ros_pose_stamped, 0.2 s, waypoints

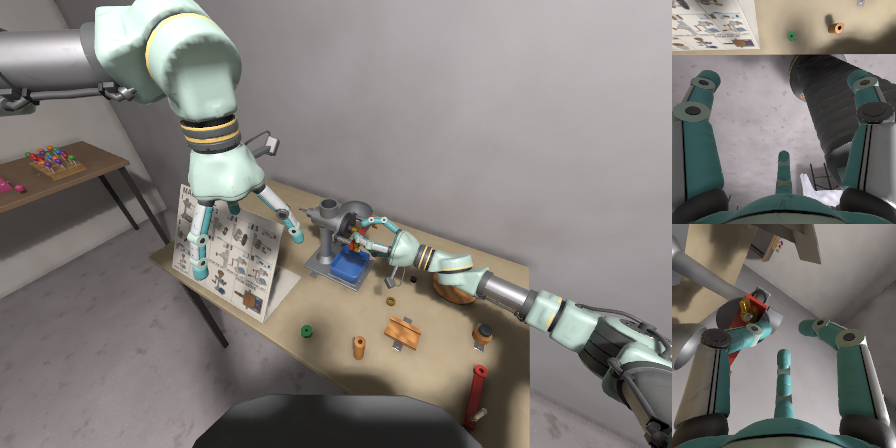R 603 -63 1016, 49 87 0, -7 4 100, 38, tips 0 -25 146, 24 14 146, -24 14 147. L 397 147 1200, 0 0 -100, 0 -100 0, 142, tips 0 82 147, 71 -41 147, -71 -41 147. Base. Camera 110 1 1469, 76 1 -65, 1 -100 0
right_pose: {position: {x: 0.6032, y: -0.0629, z: 1.0162}, orientation: {x: 0.152, y: 0.690, z: 0.676, w: 0.209}}
right_gripper: {position: 0.0379}
right_thumb: {thumb_x: 0.0000, thumb_y: -0.0252, thumb_z: 0.1458}
right_index: {index_x: 0.0238, index_y: 0.0140, index_z: 0.1462}
right_middle: {middle_x: -0.0243, middle_y: 0.0138, middle_z: 0.1469}
left_pose: {position: {x: 0.3971, y: 0.1474, z: 1.2003}, orientation: {x: -1.000, y: -0.001, z: 0.000, w: 0.000}}
left_gripper: {position: 0.1421}
left_thumb: {thumb_x: 0.0000, thumb_y: 0.0820, thumb_z: 0.1466}
left_index: {index_x: 0.0711, index_y: -0.0410, index_z: 0.1465}
left_middle: {middle_x: -0.0711, middle_y: -0.0410, middle_z: 0.1465}
base: {forward: 0.0000, left: 0.0000, turn_left: 0.000}

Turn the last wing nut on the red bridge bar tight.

right_pose: {position: {x: 0.6117, y: -0.0681, z: 1.0086}, orientation: {x: 0.152, y: 0.691, z: 0.674, w: 0.213}}
right_gripper: {position: 0.0390}
right_thumb: {thumb_x: 0.0000, thumb_y: -0.0251, thumb_z: 0.1461}
right_index: {index_x: 0.0238, index_y: 0.0142, index_z: 0.1462}
right_middle: {middle_x: -0.0246, middle_y: 0.0139, middle_z: 0.1460}
left_pose: {position: {x: 0.3973, y: 0.1468, z: 1.2001}, orientation: {x: -1.000, y: -0.001, z: 0.000, w: 0.000}}
base: {forward: 0.0002, left: 0.0002, turn_left: 0.000}
